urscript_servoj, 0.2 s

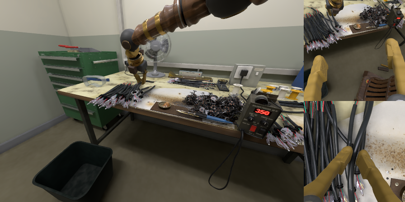R joints 95 12 63 52 79 66 99, 694 -197 850, 41 -30 -86, -76 -63 -14, 9. L joints 159 50 20 123 13 -27 116, 430 142 1073, 28 -83 -49, -80 -48 35, 100. Torso joints 331. Camera 172 -36 1004, 82 -35 -45, -39 -92 1
servoj([1.6652, 0.2085, 1.0973, 0.9046, 1.3743, 1.1511, 1.7360]) # right
rq_move(232) # right
servoj([2.7679, 0.8640, 0.3483, 2.1408, 0.2302, -0.4749, 2.0223]) # left
rq_move(0) # left
set_torso([0.331])

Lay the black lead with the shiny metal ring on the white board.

servoj([1.6723, 0.2766, 1.0750, 0.9205, 1.3734, 1.2061, 1.8798]) # right
rq_move(254) # right
